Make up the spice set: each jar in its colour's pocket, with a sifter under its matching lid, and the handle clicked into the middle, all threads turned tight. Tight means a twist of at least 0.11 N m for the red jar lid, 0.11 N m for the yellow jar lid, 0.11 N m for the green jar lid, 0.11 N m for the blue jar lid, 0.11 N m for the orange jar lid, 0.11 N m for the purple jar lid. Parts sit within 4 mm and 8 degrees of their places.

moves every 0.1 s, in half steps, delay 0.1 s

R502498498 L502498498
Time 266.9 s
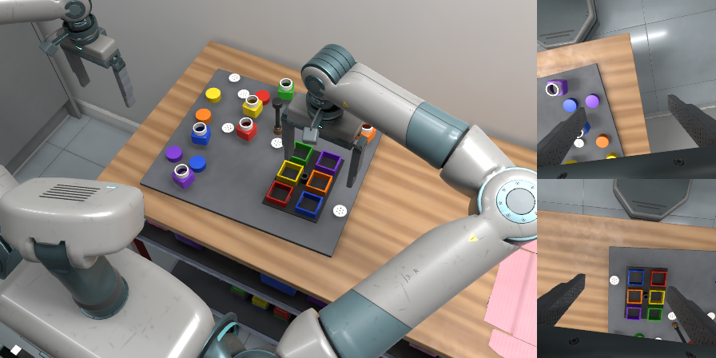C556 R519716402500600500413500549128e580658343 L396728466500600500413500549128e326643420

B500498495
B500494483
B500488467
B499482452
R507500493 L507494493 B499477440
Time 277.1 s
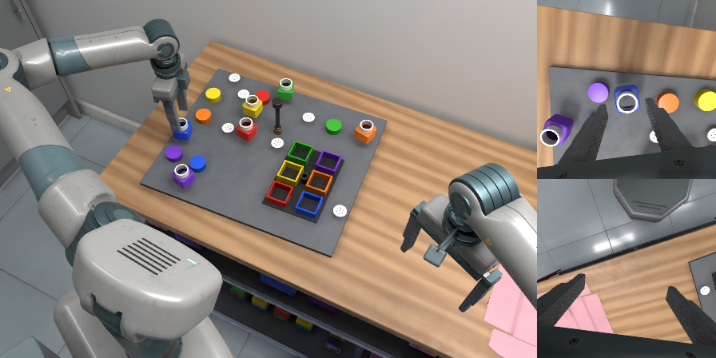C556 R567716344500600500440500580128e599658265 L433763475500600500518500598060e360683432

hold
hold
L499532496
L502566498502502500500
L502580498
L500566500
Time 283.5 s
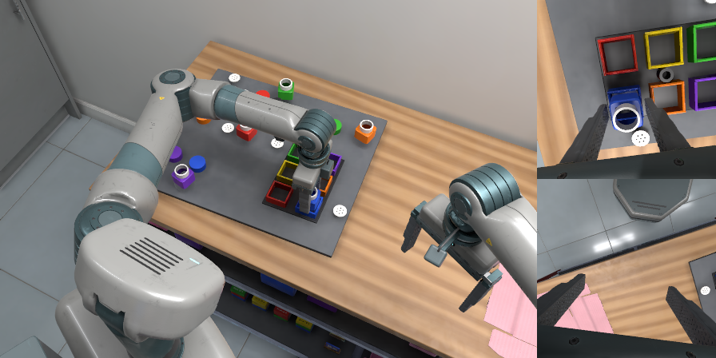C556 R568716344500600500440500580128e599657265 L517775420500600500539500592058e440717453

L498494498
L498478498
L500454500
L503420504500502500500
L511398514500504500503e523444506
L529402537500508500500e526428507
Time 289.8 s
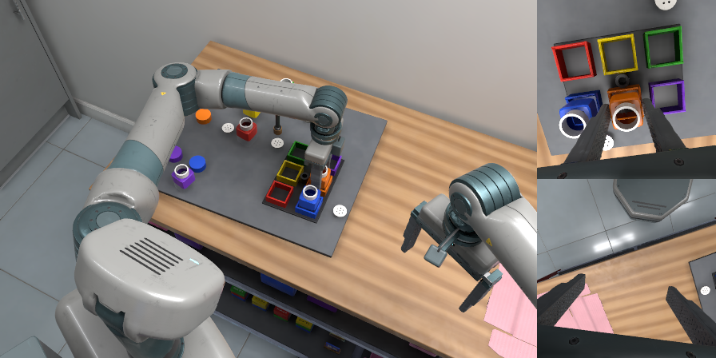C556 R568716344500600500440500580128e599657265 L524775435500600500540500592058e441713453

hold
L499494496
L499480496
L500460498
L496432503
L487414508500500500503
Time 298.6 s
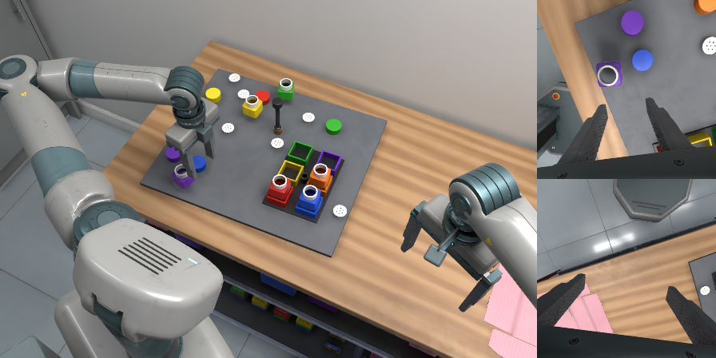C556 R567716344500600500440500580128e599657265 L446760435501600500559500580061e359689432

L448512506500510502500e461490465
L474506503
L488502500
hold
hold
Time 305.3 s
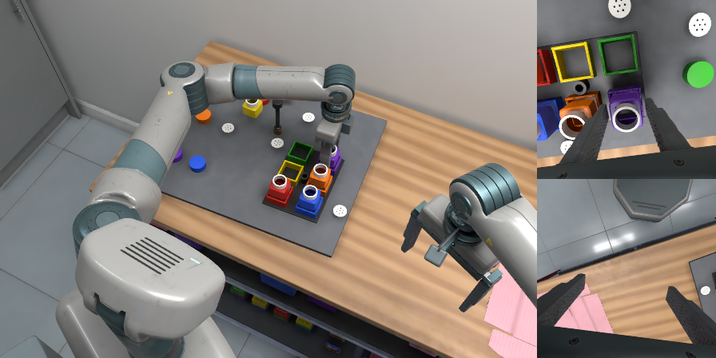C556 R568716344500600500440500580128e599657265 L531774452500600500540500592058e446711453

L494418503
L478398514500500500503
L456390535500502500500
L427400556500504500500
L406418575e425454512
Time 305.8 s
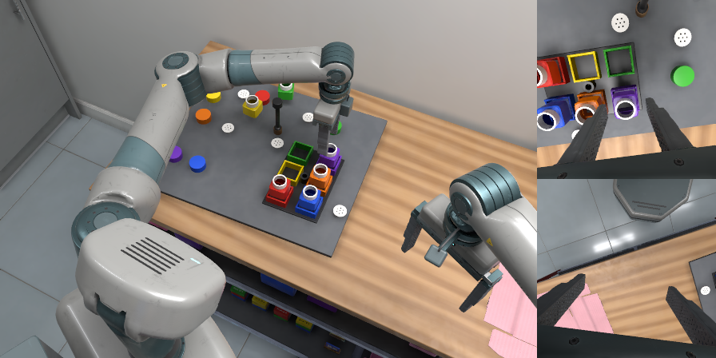C556 R568717344500600500440500580128e599657265 L528759454500600500540500592061e444704454

L392444587500506500500
L384468595500506500500
L382492596500506500500
L382512596500506502500
L387534593500506502500
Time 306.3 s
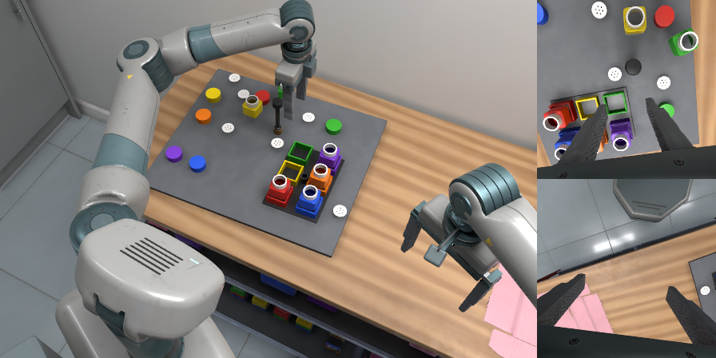C556 R567716344500600500440500580128e599657265 L504748475501600500544500590061e420698456

L394550585500506502500
L406558575502506500500
L422556562502506500500
L441548546
L463534529
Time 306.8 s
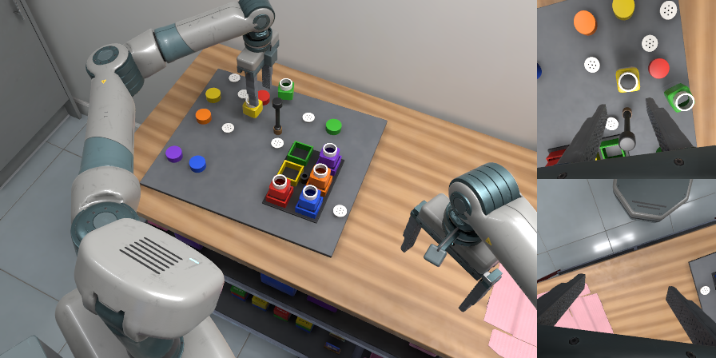C556 R567716344500600500440500580128e599657265 L483759492500600500548500588061e407701454

L479520516
Le500498500
hold
L499498496
hold
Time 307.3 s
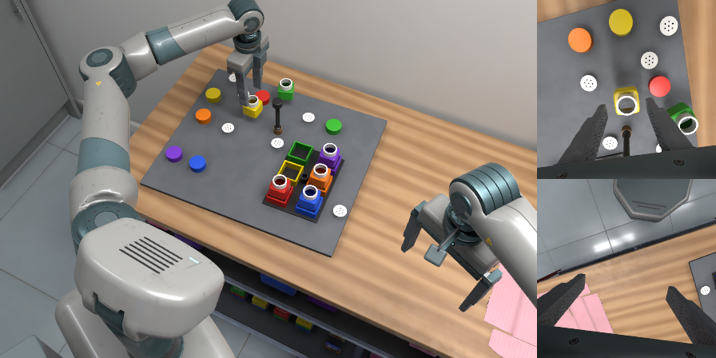C556 R568716344500600500440500580128e599657265 L480762495500600500549500587061e405701454

hold
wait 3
L501496496
hold
hold
L504532497500502500500
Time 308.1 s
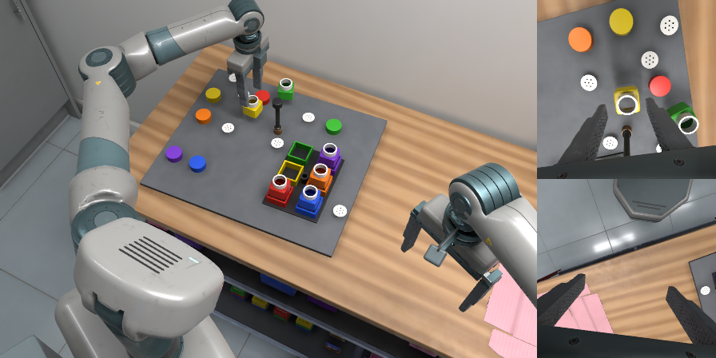C556 R568716344500600500440500580128e599657265 L480763495500600500548500587061e405701454

L504564497500504500500
L502578498
L500564498
L500536498
L500514498502500500476
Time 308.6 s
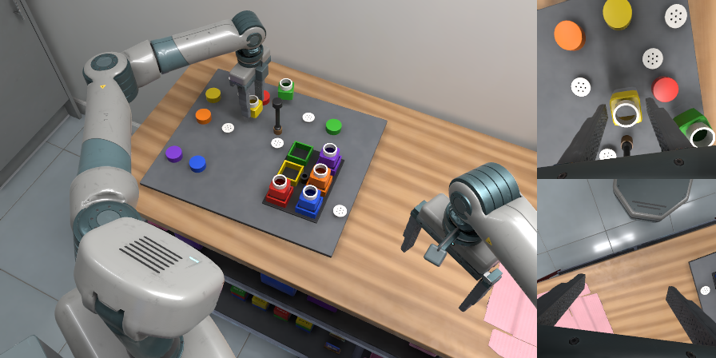C556 R568716344500600500440500580128e599657265 L480775495500600500550500587061e406705453

L500502498
hold
hold
L500496498
L500482498
L499462494500500500500
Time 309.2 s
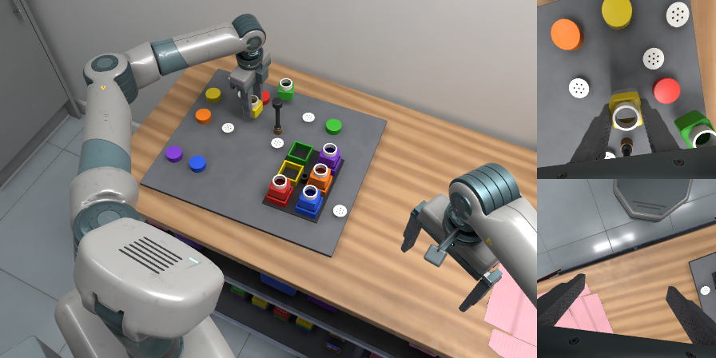C556 R568716344500600500440500580128e599657265 L480776495500600500550500587043e406706453

L499432482
L500410465500498500500
L502408435500496500500e484470499
L508418403500494500500e484470499
L521444376498494500500
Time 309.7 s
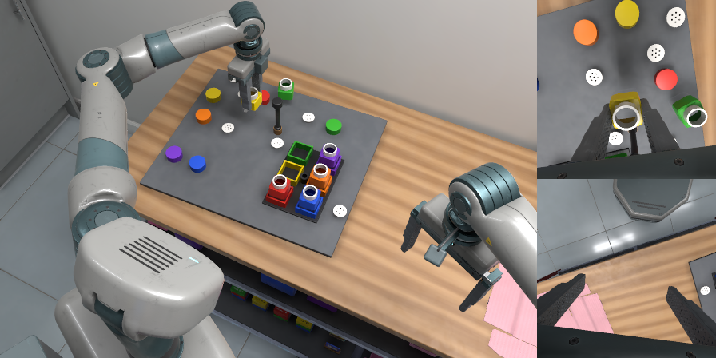C556 R567716344500600500440500580128e599657265 L481761489500600501549499587043e403702453

L537468361498492500500
L553490360
L570504363498492500500
L582516375498494500500
L589524388498492500500
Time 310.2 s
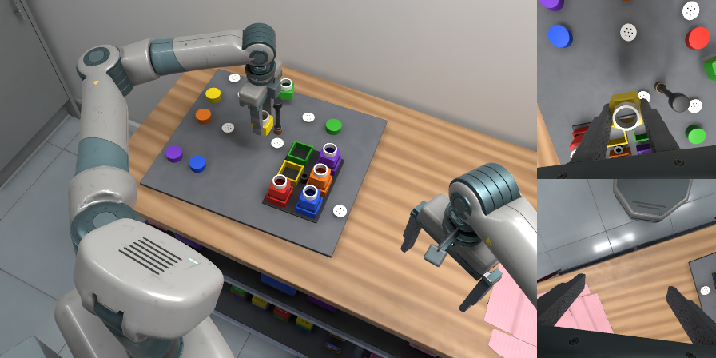C556 R567716344500600500440500580128e599657265 L490757461500600501544499590043e404700454

L583528409498494500500
L568530428498494500500e576518506
L548526450
L528520466500496498500
L513510481
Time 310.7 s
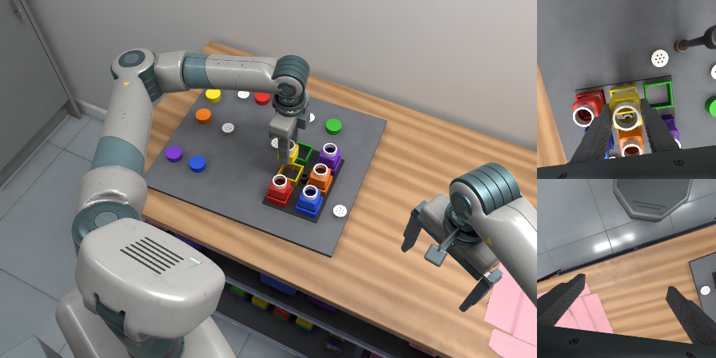C556 R568716344500600500440500580128e599657265 L505763444499600500540500592043e422705455

hold
hold
hold
L500506498
L500516498
L500534498
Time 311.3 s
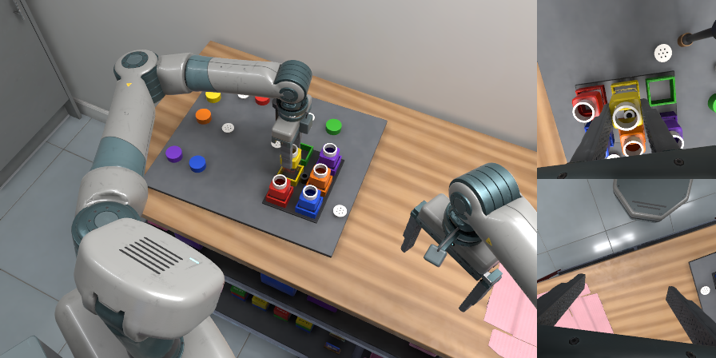C556 R568716344500600500440500580128e599657265 L506764443500600500539500592043e422705455

L500546498
L500548498
L500540498
L500526498
L500510498
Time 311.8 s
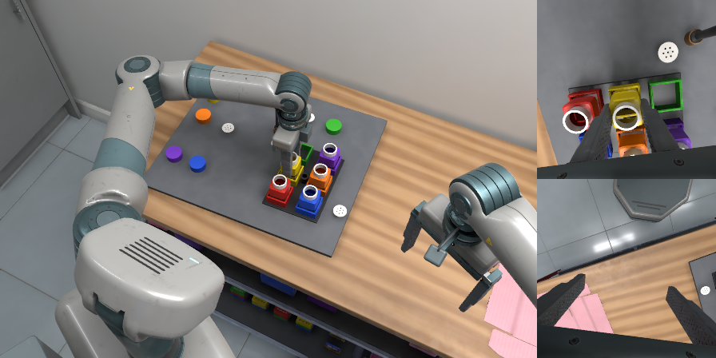C556 R568716344500600500440500580128e599657265 L506774443500600500540500592043e422710455

hold
hold
hold
L500500498500500500515
hold
hold
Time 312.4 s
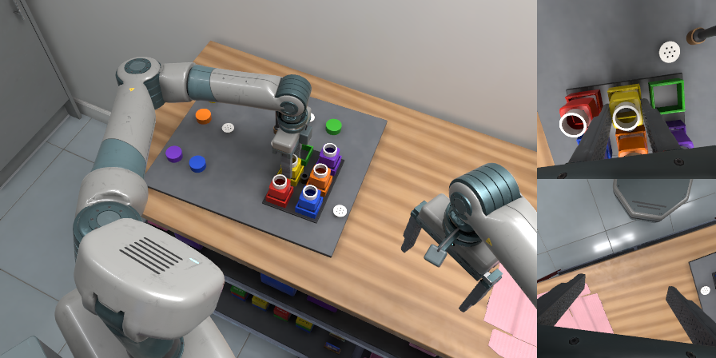C556 R568716344500600500440500580128e599657265 L506775443500600500540500592058e422710455

hold
L497488496
L497470496
L498440500
L501404506
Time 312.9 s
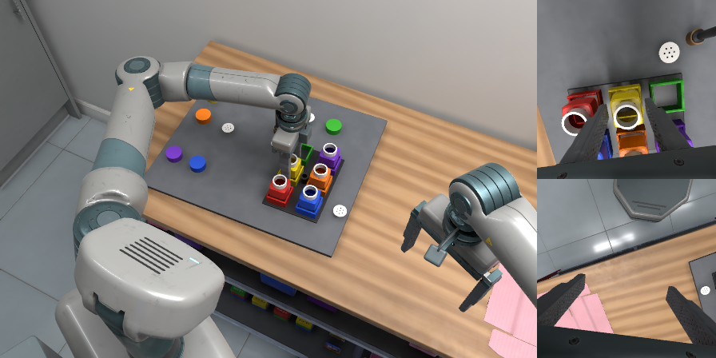C556 R568716344500600500440500580128e599657265 L506771443500600500540500592058e422708455

L501384526500496500503
L498380555500494500500
L495398591500488502500e509450504
L494422621500486502500
L492448642500484500500
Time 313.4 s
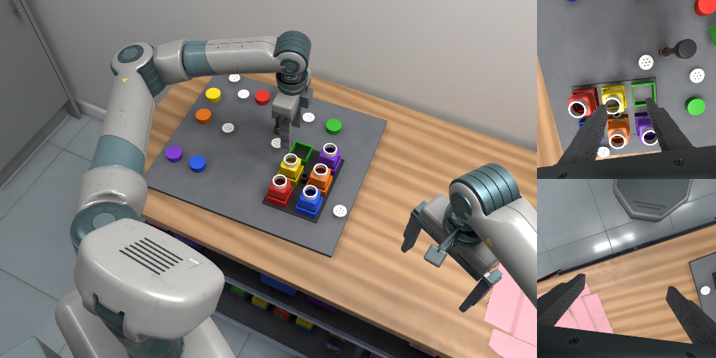C556 R568716344500600500440500580128e599657265 L506749457500600500534500594061e422699456

L492468652502484500500
L491488656502482500500
L493504658502482500500
L492526654504482499500
L493548646504482501500
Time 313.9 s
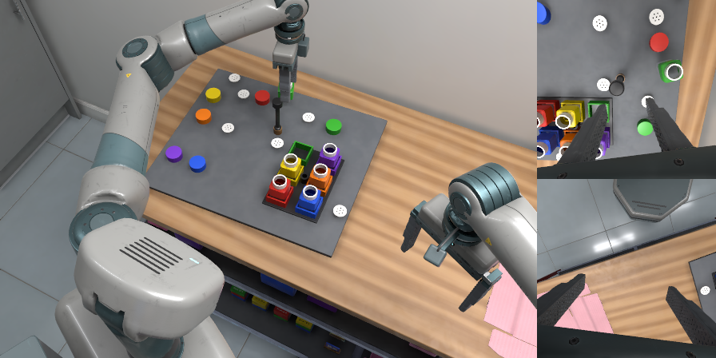C556 R567716344500600500440500580128e599657265 L505746490500600498522502597061e428697456

L493564623504484501500
L493574595504486501500
L495568562504488501500
L496554535504490501500
L497534517
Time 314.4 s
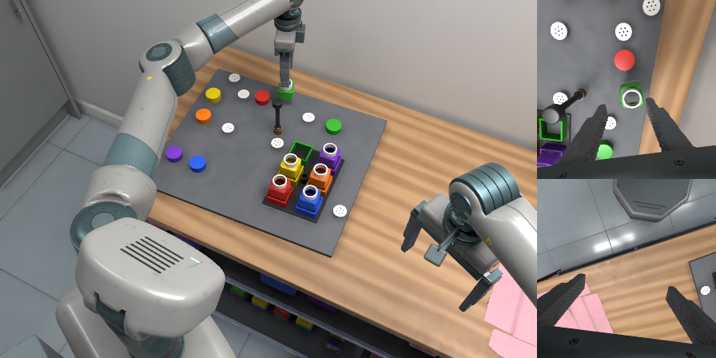C556 R568716344500600500440500580128e599657265 L504760510500600499512501599061e439700455

L499516506
hold
L500500498
hold
hold
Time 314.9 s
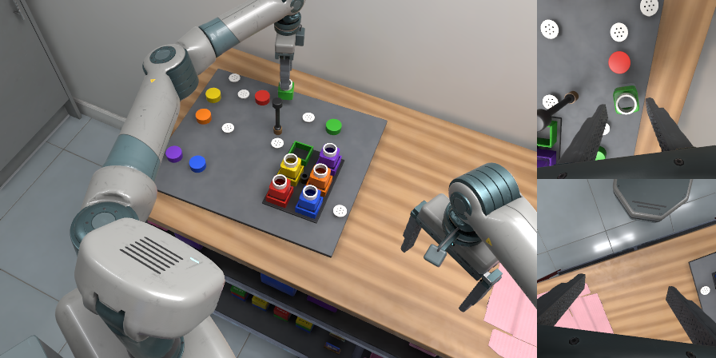C556 R568716344500600500440500580128e599657265 L504762511500600500511500599061e439701455

L499532496500502500500e506508497
L499564496500504500500
L499580496
L500566498
L500538498502502498500
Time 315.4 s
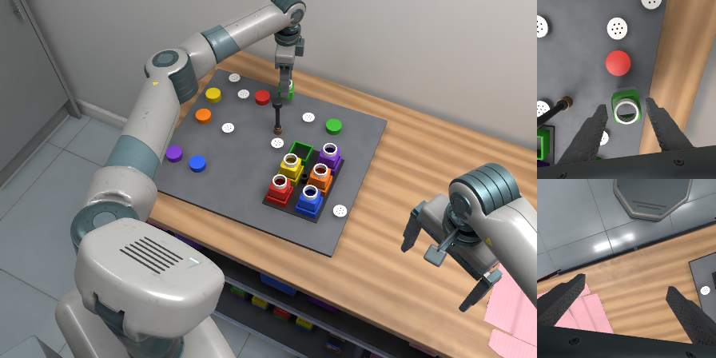C556 R568716344500600500440500580128e599657265 L504774511499600499513501599061e439706455

L499514496502502498476
hold
hold
hold
L502494498
L502480498
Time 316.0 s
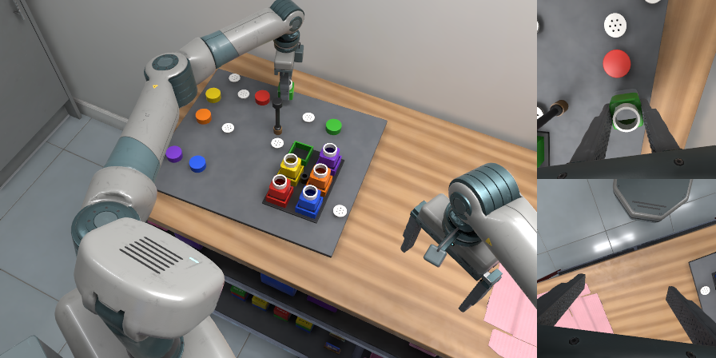C556 R568716344500600500440500580128e599657265 L504776511500600500513500599043e439707455

L503460493
L514436477500504500500
L530420456500508500500
L550422421500512500500
L559434391500516502500
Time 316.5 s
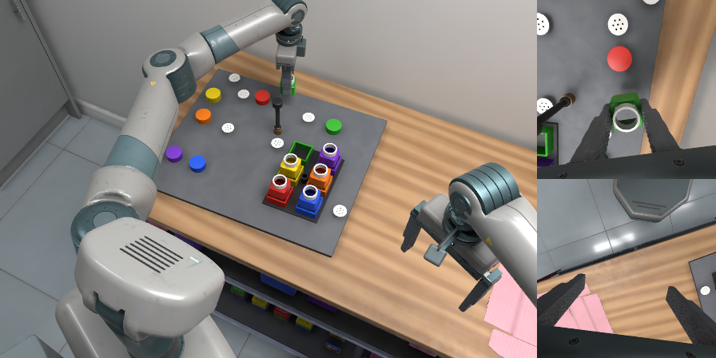C556 R567716344500600500440500580128e599657265 L507766507500600500516500599043e438703455

L554454364498518500500e492488501
L539470350498520500500e482496501
L515490344498520500500
L498504348498520500500
L485518366496518501500
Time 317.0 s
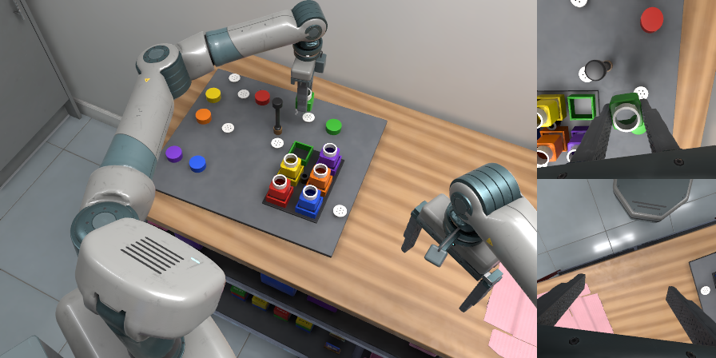C556 R568716344500600500440500580128e599657265 L516758478500600502529498596043e433702456

L482524392496516501500
L486526423496514501500
L491522451498510500500
L495514474
hold
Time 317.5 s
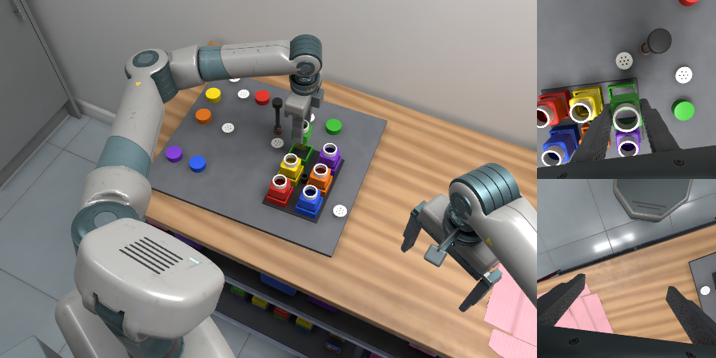C556 R568716344500600500440500580128e599657265 L513763460500600500539500592043e428705455

hold
hold
hold
L499506496
L501516496
L499534496
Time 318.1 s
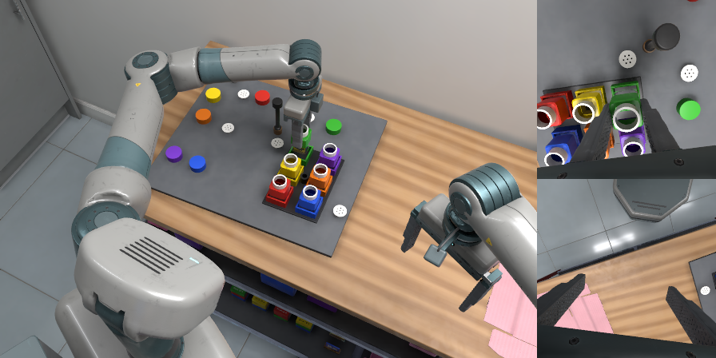C556 R568716344500600500440500580128e599657265 L513765459500600500539500592043e428706455

L500546498
L500548498
L500540498
L500524498
hold
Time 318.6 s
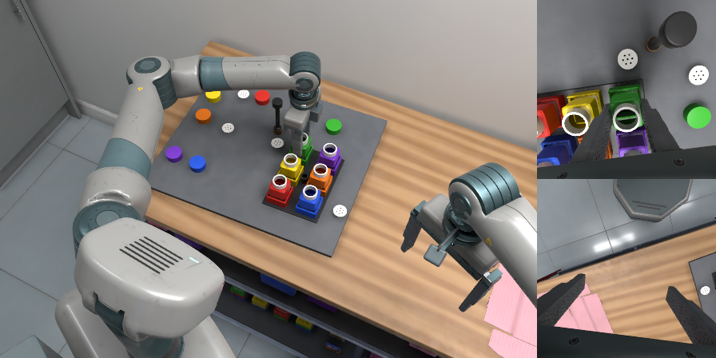C556 R568716344500600500440500580128e599657265 L513774459500600500539500592043e428710455

hold
hold
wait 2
L500500498500500500515
hold
hold
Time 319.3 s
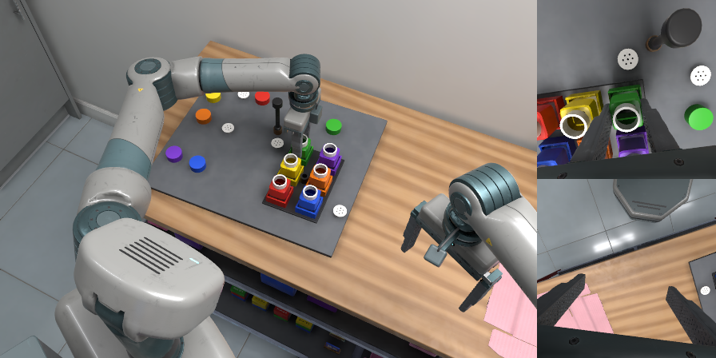C556 R568716344500600500440500580128e599657265 L513775459500600500539500592056e428710455

hold
L499494496
L499480496
L500460498
L503432495
L513412492500500500492e519462505
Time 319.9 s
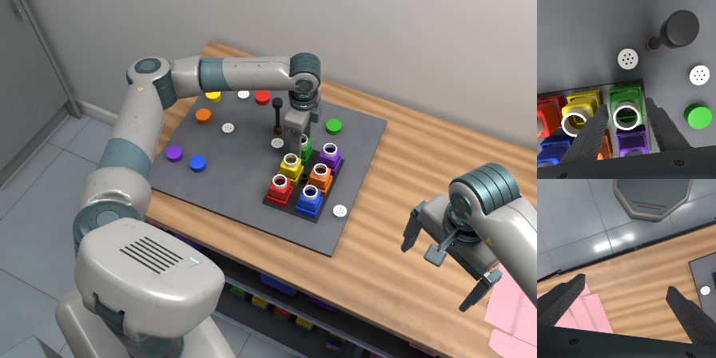C556 R568716344500600500440500580128e599657265 L513773459500600500539500592058e428709455

L536408475
L559420456
L582452428
L591482401
L584516382
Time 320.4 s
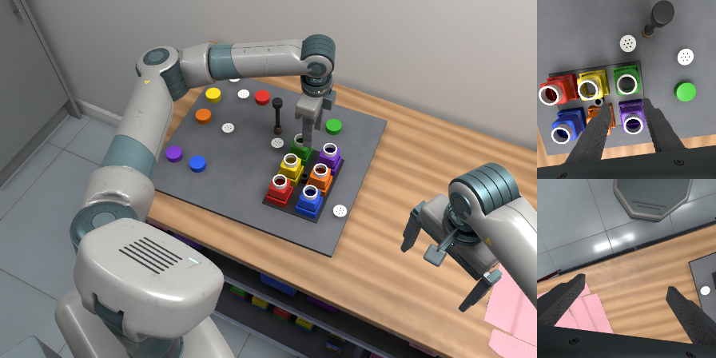C556 R568716344500600500440500580128e599657265 L523756451500600500539500592050e442703455

L568542373
L547564371e566536482
L530576376e557546479
L515574395e541544482
L508566415
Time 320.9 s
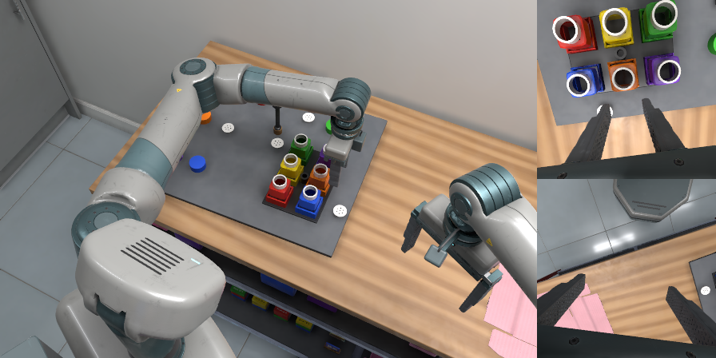C556 R568717344500600500440500580128e599657265 L535765428500600501539500592050e454709451

L503550442
L503534463
L503518481
hold
hold
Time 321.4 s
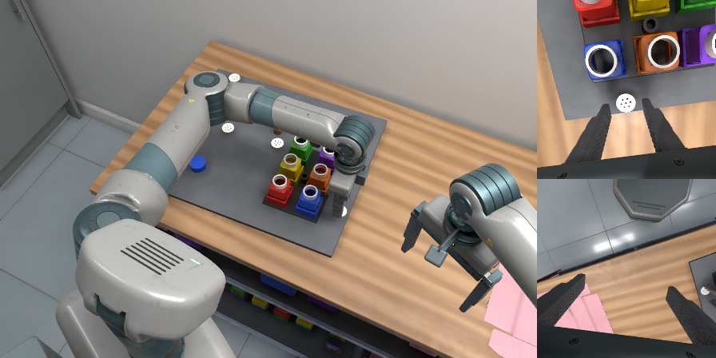C556 R568716344500600500440500580128e599657265 L537776416500600500539500592050e459716449

hold
hold
L498498498
hold
L496500501
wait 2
L498498498
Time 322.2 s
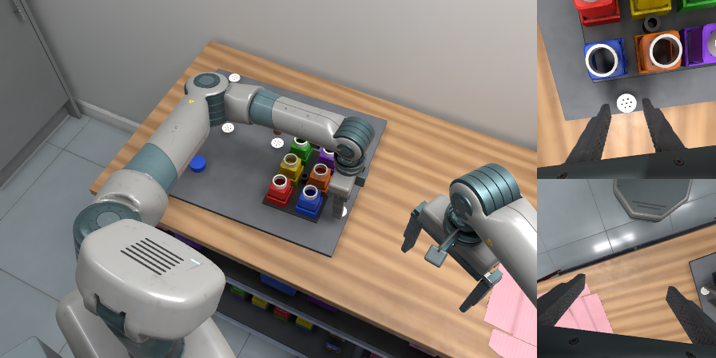C556 R568716344500600500440500580128e599657265 L536777416500600500539500592050e458716449

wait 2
L500514498
L500530498
L500536498
L500530498
L500516498
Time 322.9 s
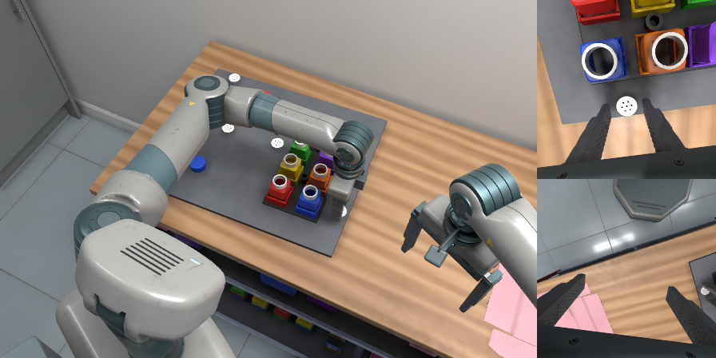C556 R568716344500600500440500580128e599657265 L536781416500600500539500592050e458718448

hold
hold
L500498498500500500479
hold
hold
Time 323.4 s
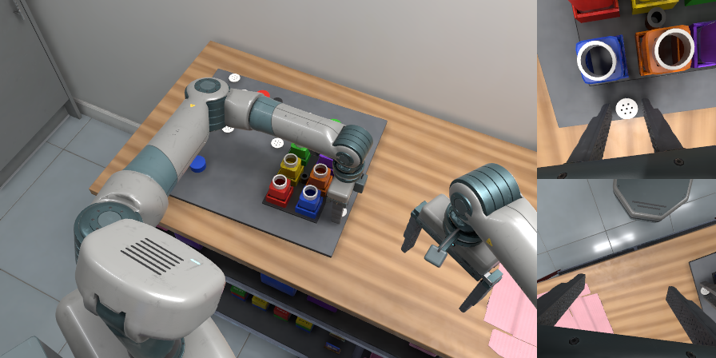C556 R568716344500600500440500580128e599657265 L537783416500600500539500592033e458719448

L498498500
L498494500
L498480500
L498458500
L492420512
L484388525
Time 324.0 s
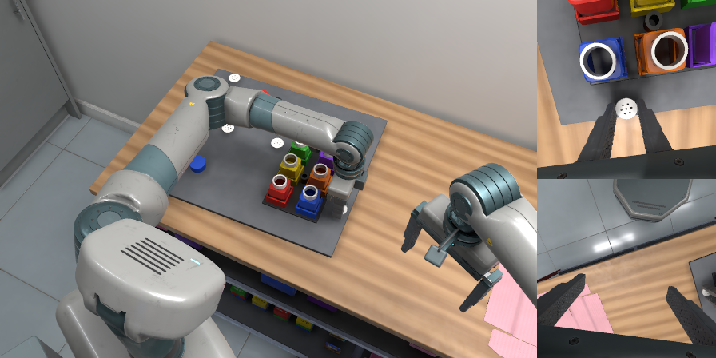C556 R568717344500600500440500580128e599657265 L536777416500600500539500592033e458716449

L469370553
L455376576
L440402603e429442524
L431432621e415454522
L425470630
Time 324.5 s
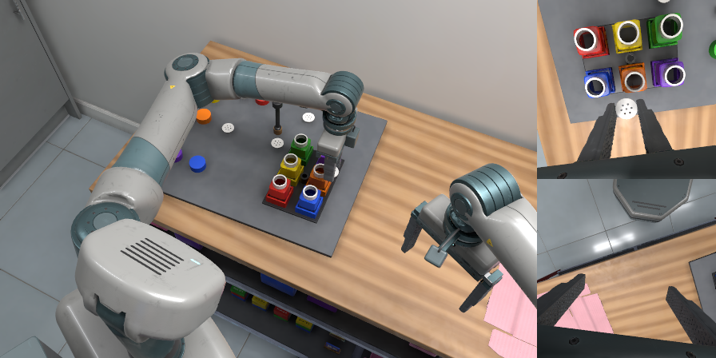C556 R568716344500600500440500580128e599657265 L527754433500600500540500592033e446703454

L425500630
L434522614
L446532594
L461530564
L475522541
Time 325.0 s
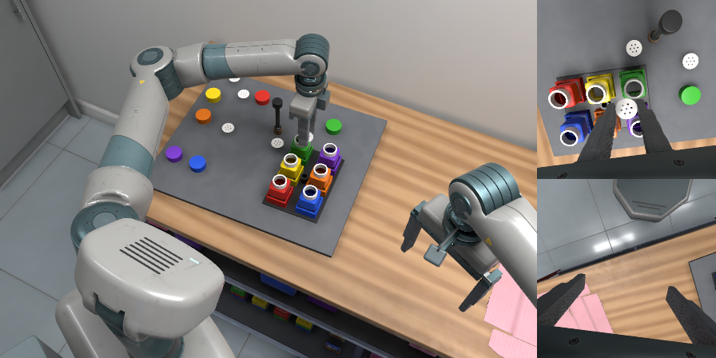C556 R567716344500600500440500580128e599657265 L514758457500600499540501592033e430703456

L486512521
hold
hold
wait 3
L501496496
L503496495
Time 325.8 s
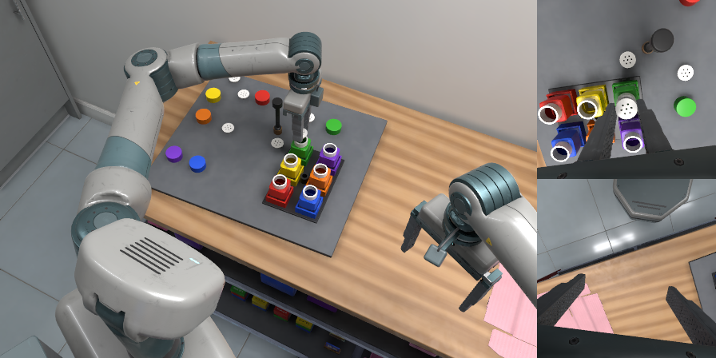C556 R568716344500600500440500580128e599657265 L512760460500600500539500592033e428704456

hold
hold
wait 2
L499506496
L499516496
L500526498
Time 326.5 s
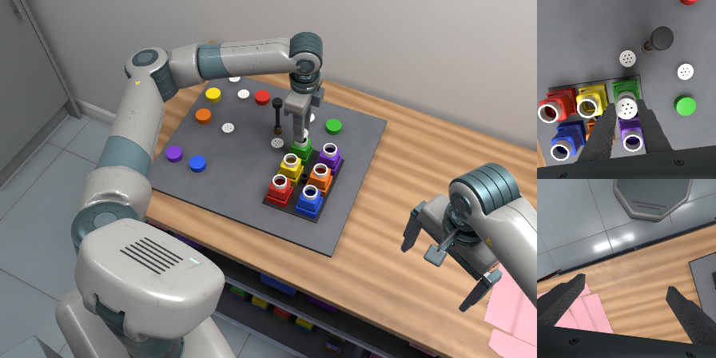C556 R568716344500600500440500580128e599657265 L513760459500600500540500592033e429704456

L500528498
L498520498
hold
hold
hold
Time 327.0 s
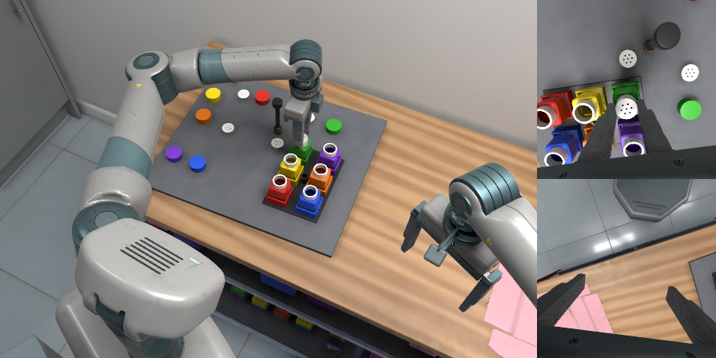C556 R568716344500600500440500580128e599657265 L513765459500600500540500592033e428706455

L502496498500500500513
hold
hold
L499498496
L497496496
L496486499500502500500
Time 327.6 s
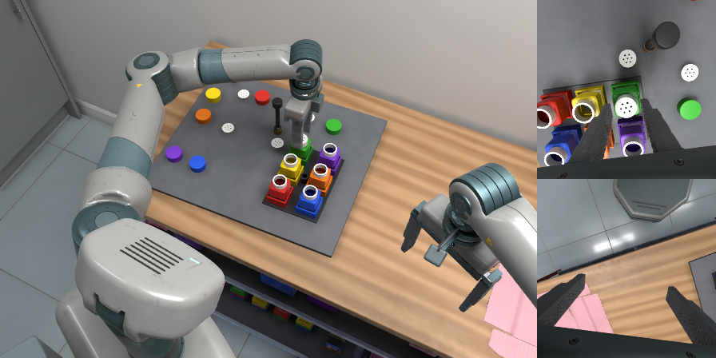C556 R568716344500600500440500580128e599657265 L513765459500600500540500592046e428706455

L491474504500508500504
L473468517500526500500
L451478530502544500500
L432510539500560500500e441492499
L429544542500568500500
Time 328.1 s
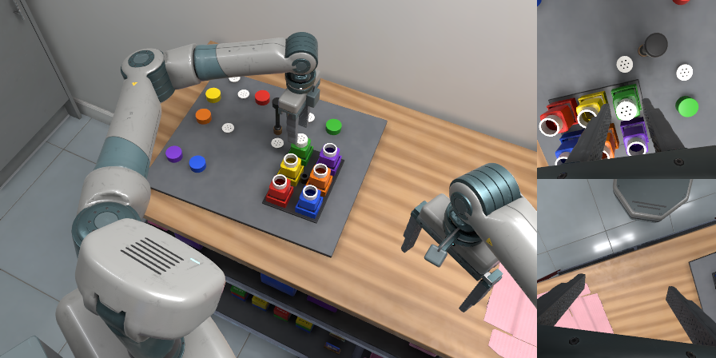C556 R568717344500600500440500580128e599657265 L508761463500600500554500584050e422704455

L440570536500572500500
L458576524500570500500
L476564513500560500500
L487544505500544500500
L494524501502526500500
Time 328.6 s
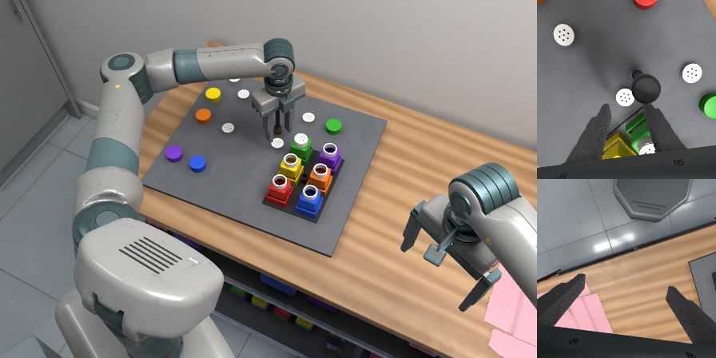C556 R568716344500600500440500580128e599657265 L498774469500600499587501549050e414707454

hold
hold
hold
L500514498500500500500
L502528498
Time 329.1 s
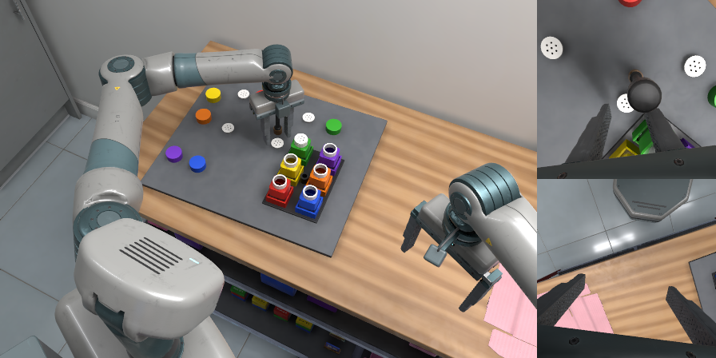C556 R567716344500600500440500580128e599657265 L497777470500600500591500542050e413708454

L502536498
L502530498
hold
hold
hold
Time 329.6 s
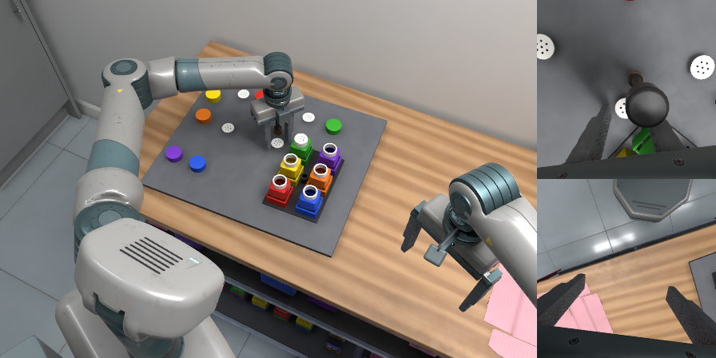C556 R568716344500600500440500580128e599657265 L498783470500600500591500542050e414710454

L500498498500500500479
hold
hold
hold
L499494496
L499476496
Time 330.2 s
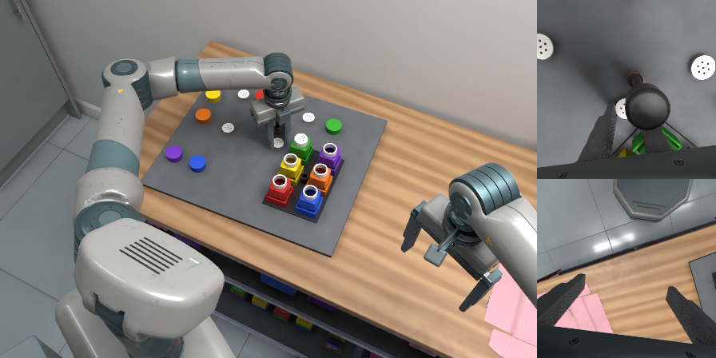C556 R568716344500600500440500580128e599657265 L498783470500600500591500542032e414710454

L499452494
L504410487
L509378472e509458506
L524370443e524456508
L534386410e542462508
